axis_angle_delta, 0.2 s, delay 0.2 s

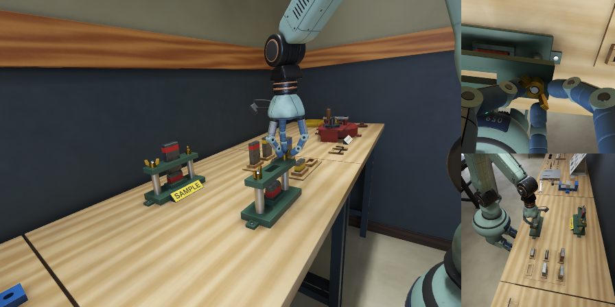R 335 -143 983, 0 0 -100, -39 -92 0, 23, tips 0 -22 146, 17 10 145, -14 9 145. Base. Camera 81 411 1160, 60 -75 -28, -79 -61 -9

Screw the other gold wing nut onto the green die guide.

position: -0.1 -2.9 0.1; rotation: 0.00 0.00 -1.00 16.9; gripper: 5.3; thumb: 0.0 -1.7 -0.1; index: 1.2 0.6 0.1; middle: -1.3 0.8 0.1
base: 0.0 0.0 0.0
